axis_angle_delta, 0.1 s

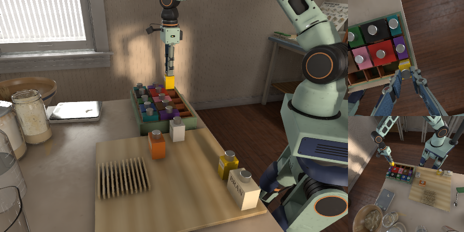R 563 -218 140, 0 -1 -100, 50 -86 1, 25. Base. Camera 291 762 480, 21 -85 -49, -97 -25 2

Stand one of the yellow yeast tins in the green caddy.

position: -0.1 0.0 -1.3; rotation: 0.02 0.01 1.00 0.5; gripper: 0.1
